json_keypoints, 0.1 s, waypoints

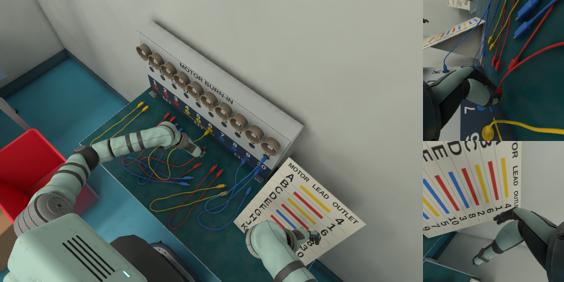R 460 -297 285, -10 -56 -82, 98 -18 0, 81, tips 13 -10 103, 18 89 104, 3 90 105. L 581 189 46, 57 1 -82, -2 100 0, 0, tips 13 -30 104, 13 -49 105, 6 -36 57. Base. Camera 225 -132 1075, 36 27 -89, 66 -75 4
{"right": {"points": [471.9, -229.7, 383.1, 410.2, -288.1, 284.6, 509.1, -306.4, 284.8], "thumb": [12.6, -10.4, 103.3], "index": [17.8, 89.0, 104.3], "middle": [3.4, 89.6, 105.3]}, "left": {"points": [512.4, 187.0, 143.8, 581.1, 198.8, 45.6, 581.5, 178.4, 45.5], "thumb": [12.8, -29.9, 104.1], "index": [13.1, -49.5, 105.0], "middle": [5.7, -36.4, 57.3]}, "base": [0.0, 0.0, 0.000]}

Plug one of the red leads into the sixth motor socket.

{"right": {"points": [471.9, -229.4, 383.2, 410.2, -287.8, 284.6, 509.1, -306.1, 284.9], "thumb": [12.6, -10.3, 103.3]}, "left": {"points": [515.6, 190.4, 192.6, 584.4, 201.2, 94.4, 584.5, 181.2, 94.4], "thumb": [15.7, -50.9, 95.2], "index": [17.1, -28.5, 95.9], "middle": [5.7, -36.4, 56.2]}, "base": [0.0, 0.4, 0.000]}
